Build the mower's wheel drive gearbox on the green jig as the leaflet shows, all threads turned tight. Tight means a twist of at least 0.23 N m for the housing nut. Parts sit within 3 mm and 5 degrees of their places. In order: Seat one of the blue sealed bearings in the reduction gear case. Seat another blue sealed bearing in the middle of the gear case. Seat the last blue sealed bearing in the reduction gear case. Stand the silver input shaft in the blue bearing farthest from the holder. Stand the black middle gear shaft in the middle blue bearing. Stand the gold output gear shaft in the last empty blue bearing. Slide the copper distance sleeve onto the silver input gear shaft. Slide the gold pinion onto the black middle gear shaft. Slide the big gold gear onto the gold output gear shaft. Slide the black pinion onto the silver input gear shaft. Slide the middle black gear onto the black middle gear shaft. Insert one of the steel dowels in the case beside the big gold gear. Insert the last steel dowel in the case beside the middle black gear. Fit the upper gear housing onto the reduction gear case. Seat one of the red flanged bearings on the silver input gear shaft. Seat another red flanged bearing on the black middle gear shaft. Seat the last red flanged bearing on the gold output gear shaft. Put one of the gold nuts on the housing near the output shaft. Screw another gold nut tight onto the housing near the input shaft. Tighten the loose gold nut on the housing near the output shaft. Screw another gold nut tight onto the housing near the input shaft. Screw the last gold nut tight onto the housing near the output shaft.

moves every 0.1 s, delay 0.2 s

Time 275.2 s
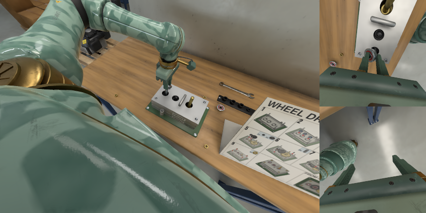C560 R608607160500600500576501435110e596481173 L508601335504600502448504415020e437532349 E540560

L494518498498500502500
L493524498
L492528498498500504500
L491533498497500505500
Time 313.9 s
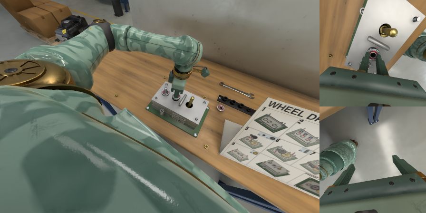C560 R608607160500600500576501435110e596481172 L519606326500600500471500404020e451551349 E540560

L499507500
L499508500
L499508500
hold
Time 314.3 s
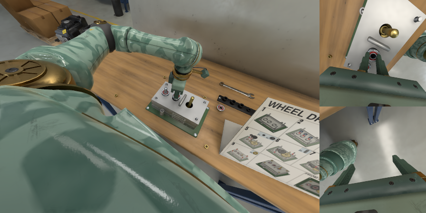C560 R608607160500600500576501435110e596481173 L520607327501600500471501404020e451552349 E540560

hold
hold
hold
L499512503
L498515505
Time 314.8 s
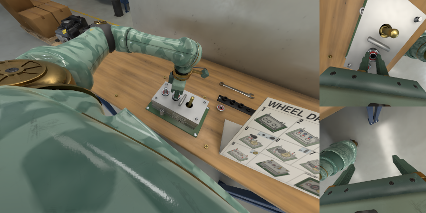C560 R608607160500600500576501435110e596481173 L520607327501600500471501404020e451552349 E540560

L496515503
L494512500
L495511497
L496511495
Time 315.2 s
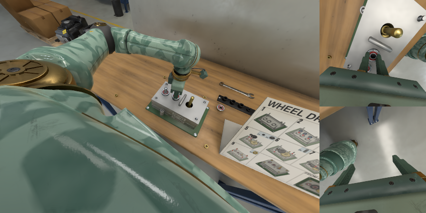C560 R608607160499600501576501435110e596481173 L519609327501600500471501404020e450553349 E540560

L498511494
L501512494
L503512495
L504511498
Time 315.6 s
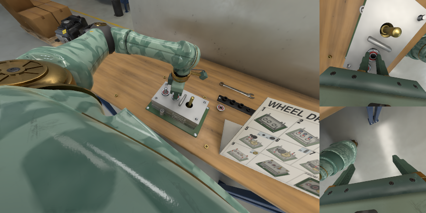C560 R608607160500600500576501435110e596481172 L519610326501600502471502404020e451553348 E540560

L504510500
L503510503
L500510504
L499511504
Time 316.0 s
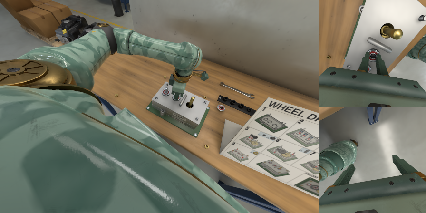C560 R608607160500600500576501435110e597481173 L520610327500600501471501404020e453553349 E540560

L499512501
L499513499
L499512498
hold
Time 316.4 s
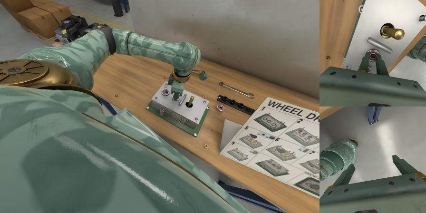C560 R608607160500600501576501435110e596481173 L519611327500600500471500404020e451554349 E540560

hold
L499505499
L500498499
L505484501
L513471504500500499500
L531469509
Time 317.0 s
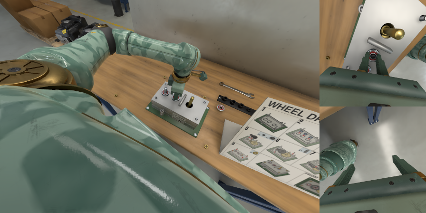C560 R608607160499600500576501435110e596481172 L519611326500600500471500404020e451554348 E540560

L548474514499500498540
L559480515
L563485512500500498500
L564494504500500497500
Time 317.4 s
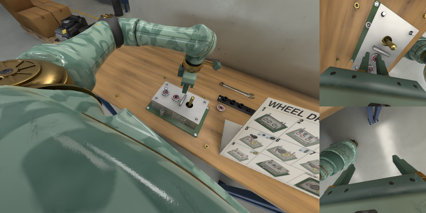C560 R608606160500600500576501435110e596481172 L531600330502600499471500404031e462547349 E540560

L565504496500500496500
L562516487500500496500
L558525481500500496500
L552535479
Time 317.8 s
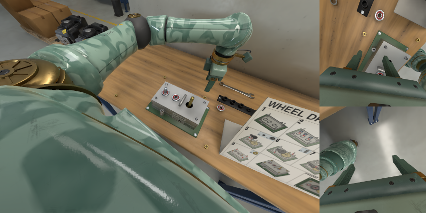C560 R608606160500600500576501435110e596481172 L558597332504600498471500404060e484546343 E540560

L546542480500501497500
L533545484499501497500
L521543490500500497500
L510533496
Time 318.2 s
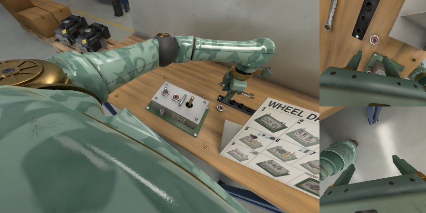C560 R608607160500600500576501435110e596481172 L579610325507600498470500405060e504554328 E540560

L503521499
L500511500500500499500
hold
hold
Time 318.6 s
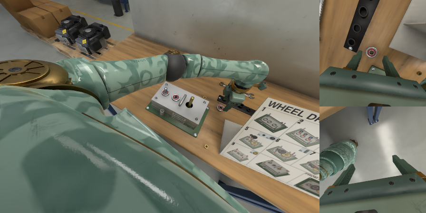C560 R608607160500600500576501435110e596481172 L585624322509600498470500405060e509560320 E540560

hold
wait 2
L499500500
hold
hold
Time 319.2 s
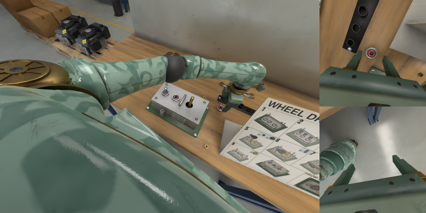C560 R608607160499600500576501435110e596481172 L585625322510599497470500405060e509561320 E540560

hold
L499504501
L499509502500500499500
L499515502
L499518501
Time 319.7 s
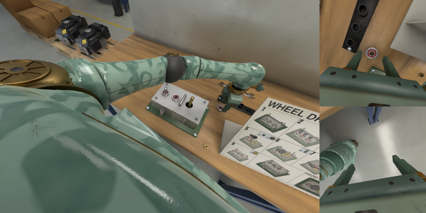C560 R608607160499600500576501435110e596481172 L585626323510599497470500405060e508562320 E540560

L500516500
L500511500
hold
L499502500
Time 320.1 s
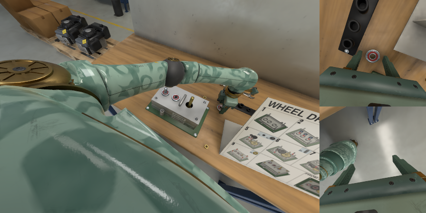C560 R608607160499600500576501435110e596481172 L585633323511599497470500405060e508565318 E540560

hold
L500500500500500500460
L500499500500500500460
L500499500500500500460
L499499500500500500490
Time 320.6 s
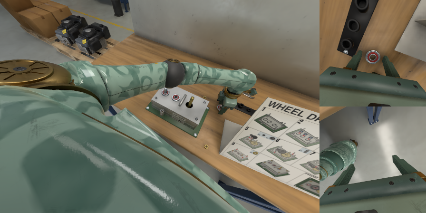C560 R608607160500600500576501435110e596481172 L585634323511599497470501405058e509565318 E540560

L499499500500500500490
L500499500500500500490
hold
L500499499
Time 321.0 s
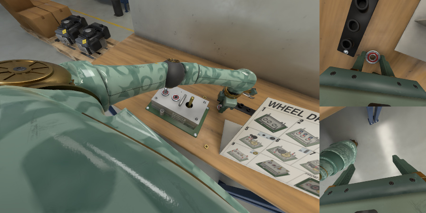C560 R608607160499600500576501435110e596481172 L585634323510599497470500405041e509565318 E540560

hold
L499500500
hold
hold
hold
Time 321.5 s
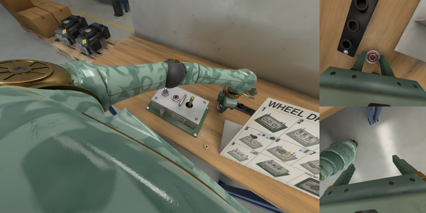C560 R608607160499600500576501435110e596481172 L585634323510599497470500405041e509565318 E540560

L499492500
L498483500
L490469499
L480458497
L468449496
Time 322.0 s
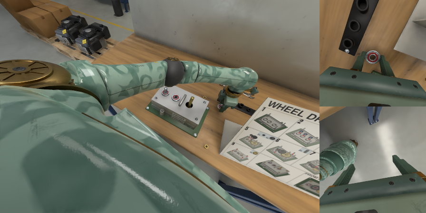C560 R608607160499600500576501435110e596481172 L584631323511599497470501405041e508564319 E540560

L460445495
L455444494
L451447494500499501500
L446455493
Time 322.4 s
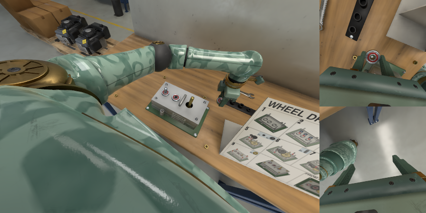C560 R608607160499600500576501435110e596481172 L573611321512599497470501405041e496558333 E540560

L441463492
L441476492
L446487492
L463498494
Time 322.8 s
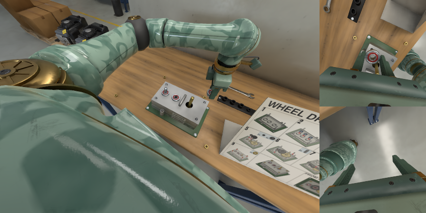C560 R608607160499600500576501435110e596481172 L552592318512599498471501404041e479546345 E540560

L479505497
L491506498
hold
hold
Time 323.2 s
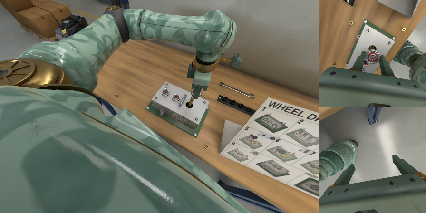C560 R608607160499600500576501435110e596481172 L536590316511599497471501404041e466543349 E540560

L500499500
hold
L500503500
L501506499
L501508499
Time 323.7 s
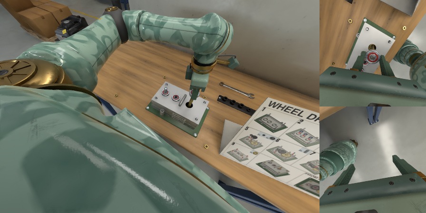C560 R608607160500600500576501435110e596481172 L535591316511599497471500404041e465544349 E540560

L500508500
L499508500
L500507500
hold
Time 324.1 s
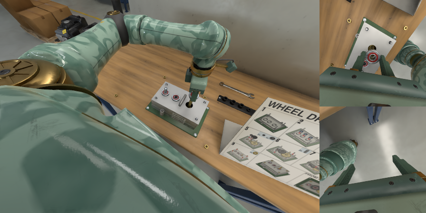C560 R608607160499600500576501435110e596481172 L535594316510599497471500404041e465546349 E540560

hold
hold
L499503500
L499505500
L499506500
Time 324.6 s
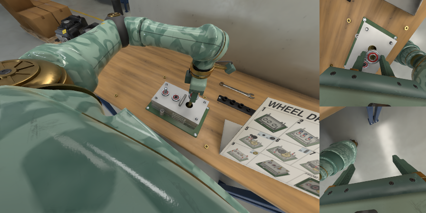C560 R608607160500600500576501435110e596481172 L535595316511599497471500404041e465547348 E540560

L500507500
hold
hold
hold
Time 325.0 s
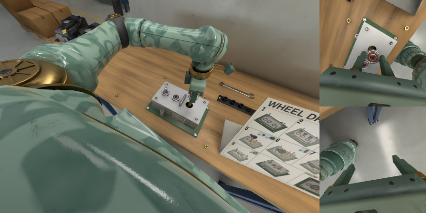C560 R608607160500600500576501435110e596481172 L536596316511599497471501404041e465548349 E540560

L499503500500500501510
L499500500500500502507
L499492501502500506500
L499485501503500510500
L499488500503500508500
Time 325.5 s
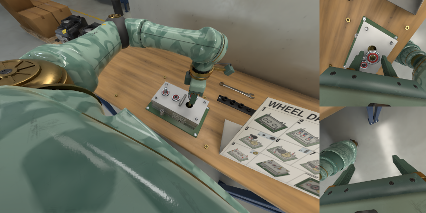C560 R608607160499600500576501435110e596481172 L535597316510599497471500404048e466547348 E540560

L500495500
hold
hold
L500499500500500500472
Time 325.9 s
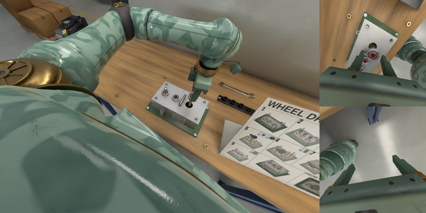C560 R608607160499600500576501435110e596481172 L535593316500600501471501404048e471541348 E540560

hold
hold
L499500500
L499501500
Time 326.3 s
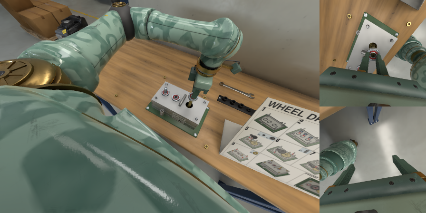C560 R608607160499600500576501435110e596481172 L535593316500600500471500404020e471541348 E540560

L499506500
L500511499
L500515499499500500500
L499520500
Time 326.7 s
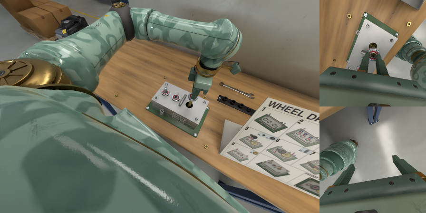C560 R608607160500600500576501435110e596481172 L535594316500600500471500404020e471541348 E540560

L499525500
L500525500
L500524500
L499523500
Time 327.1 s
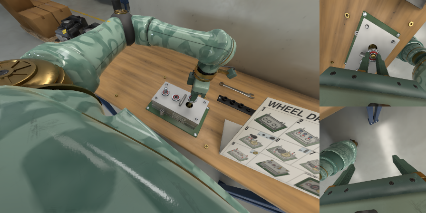C560 R608607160500600500576501435110e596481172 L535599316500600500471500404020e471546348 E540560

L499520500
L499517500
hold
hold
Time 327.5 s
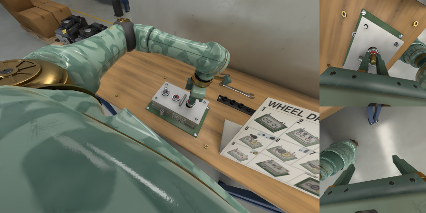C560 R608607160500600500576501435110e596481172 L535606317500600500471500404020e471551347 E540560

hold
L499510503
L498513505
L496512504
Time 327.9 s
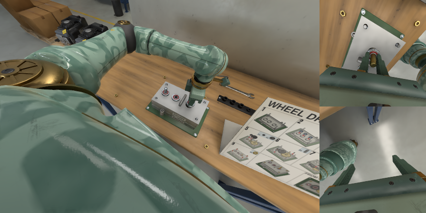C560 R608607160500600500576501435110e596481172 L535608317500600500471500404020e471551347 E540560

L495509500
L495509497
L496509495
L498510494
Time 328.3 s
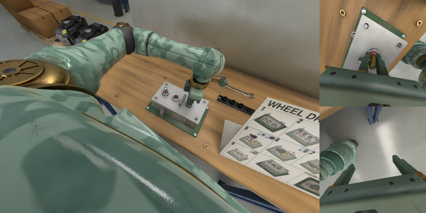C560 R608607160499600500576501435110e596481173 L535609317501600500471500404020e469552347 E540560

L501510494
L503510496
L504510498
L504508501
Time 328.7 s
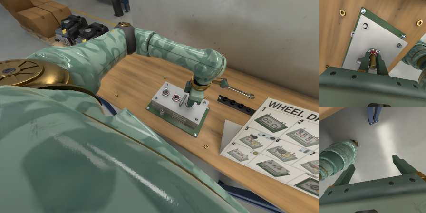C560 R608607160500600500576501435110e596481172 L535610316500600501471501404020e471552346 E540560

L503507503
L500507504
L498507504
L498509502e495510498
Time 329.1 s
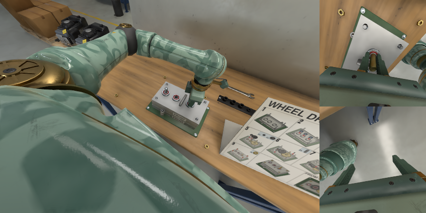C560 R608607160500600500576501435110e597481173 L536611317499600500471500404020e471553346 E540560

L499510499
L500509498
hold
hold
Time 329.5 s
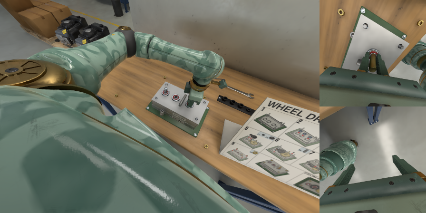C560 R608607160500600500576501435110e597481172 L535612317500600500471500404020e470555346 E540560

hold
L499503499
L499494499
L499477499
L499458499
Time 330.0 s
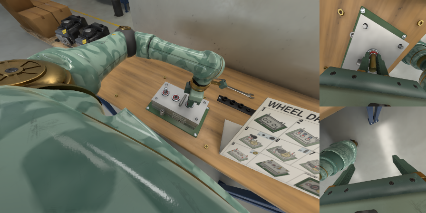C560 R608607160499600500576501435110e596481172 L535611317500600500471500404020e470555346 E540560

L501445501
L505442504500500500515
L514457511
L523478517e517489496
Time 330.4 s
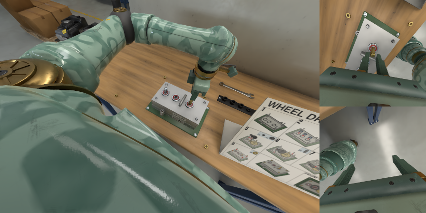C560 R608607160500600500576501435110e596481172 L536593317500600500471500404020e471544348 E540560

L530507523e521512494
L534530527
L536545528
L536551528
